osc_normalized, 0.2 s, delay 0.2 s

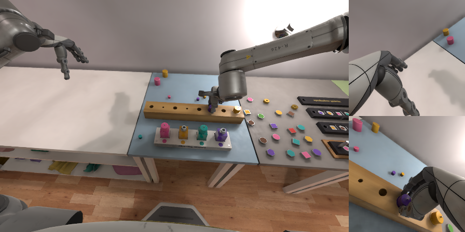R 585 -136 72, 0 0 -100, 100 -9 0, 25, tips 15 28 134, 26 68 136, 7 70 135, -11 43 72. L 608 441 234, 0 0 -100, -100 0 0, 104, tips 9 10 133, 25 -112 135, 6 -113 135, -11 -113 131. Base. Camera 132 7 538, 64 5 -77, 7 -100 0

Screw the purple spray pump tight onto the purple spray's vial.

[0.001, -0.001, 0.112, 0.000, 0.000, 0.000, 0.84, 0.008, 0.071, -0.011, -0.005, -0.039, -0.004, 0.000, 0.005, -0.007, 0.000, 0.000, -0.013, 0.000, 0.000, 0.000, 0.000, 0.000, 0.000, -1.00, 0.000, 0.000, 0.000, 0.000, 0.000, 0.000, 0.000, 0.000, 0.000, 0.000, 0.000, 0.000, 0.000, 0.000, 0.000]
